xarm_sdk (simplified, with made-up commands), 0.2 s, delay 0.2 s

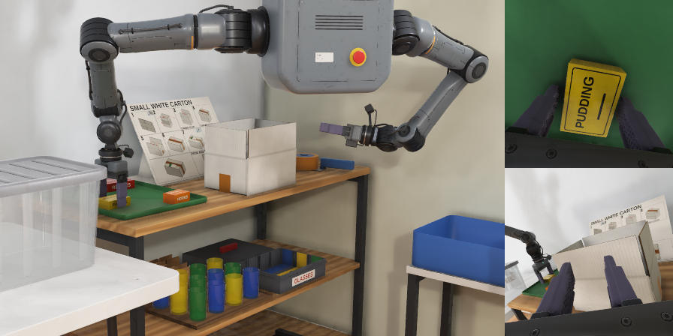R 375 -187 212, 52 85 14, 85 -49 -16, 40. L 346 512 22, 0 0 -100, -85 -52 0, 75. Base. Camera -1909 893 551, 92 -34 -19, -34 -94 1
right.set_servo_cartesian([375.1, -187.3, 212.3, -49.9, -77.7, -70.8])
right.set_gripper_position(362)
left.set_servo_cartesian([345.5, 512.3, 22.2, -179.9, -0.4, -58.4])
left.set_gripper_position(680)
base.move(0.0, 0.0, 0.0)

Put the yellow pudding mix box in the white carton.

right.set_servo_cartesian([374.7, -186.7, 212.0, -49.4, -77.7, -71.2])
left.set_servo_cartesian([345.3, 512.8, 21.5, -179.8, -0.4, -58.4])
left.set_gripper_position(472)
base.move(-0.1, 0.1, 0.0)
